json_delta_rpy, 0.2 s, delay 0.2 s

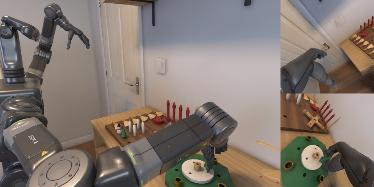R 512 -515 84, 14 -6 -99, 76 65 7, 11, tips 15 33 125, 23 62 125, 7 57 126, -10 42 58, -22 41 53. L 329 303 453, 0 0 -100, -100 0 0, 96, tips 15 12 123, 21 -106 124, 4 -106 125, -13 -107 122, -28 -104 102. Base. Camera 113 -785 437, 49 83 -27, 86 -52 -4

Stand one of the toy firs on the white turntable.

{"right": {"position": {"x": -0.7, "y": -0.2, "z": -0.1}, "grip": 0.00, "thumb": {"thumb_x": 0.0, "thumb_y": 1.6, "thumb_z": -0.5}, "middle": {"middle_x": -1.0, "middle_y": -0.8, "middle_z": -0.2}}, "left": {"position": {"x": -0.4, "y": 0.3, "z": 0.0}}}
